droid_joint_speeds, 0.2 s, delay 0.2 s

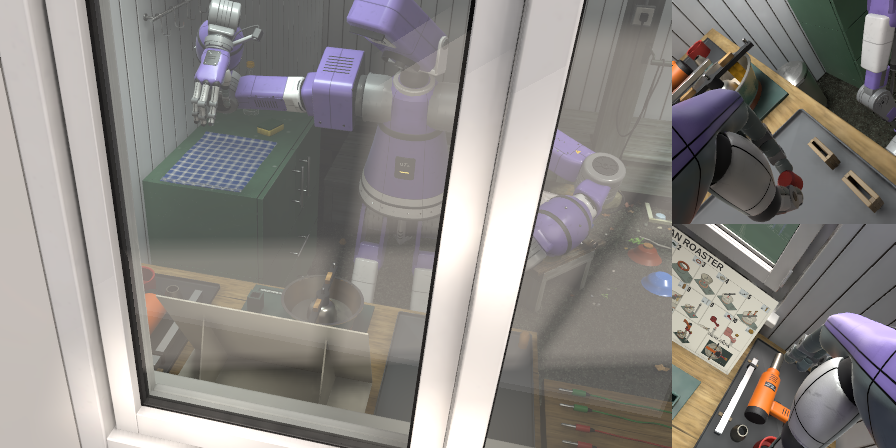R joints -2 78 78 120 95 -111 20, 284 -424 477, 0 0 -100, 100 0 0, 96, tips 15 -12 123, 21 106 124, 4 106 125, -13 107 122. L joints 82 63 -86 101 112 -63 -79, 382 206 116, 0 1 -100, 25 97 1, 4, tips 15 -34 124, 16 -62 125, 6 -45 63, -10 -43 56. Torso joints 493. Base. Camera 1697 146 1087, -84 -16 -51, -22 97 5

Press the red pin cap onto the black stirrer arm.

[0.00, 0.00, 0.00, -0.01, 0.00, 0.00, 0.00, 0.00, 0.000, 0.000, 0.000, 0.000, 0.000, 0.000, 0.000, 0.000, 0.000, 0.000, 0.000, 0.000, 0.21, -0.47, -0.19, 0.12, -0.29, 0.26, 0.72, 1.00, 0.000, 0.000, 0.000, 0.000, 0.000, 0.000, 0.000, 0.000, 0.000, 0.000, 0.000, 0.000, -0.001, 0.000, 0.000, 0.00]
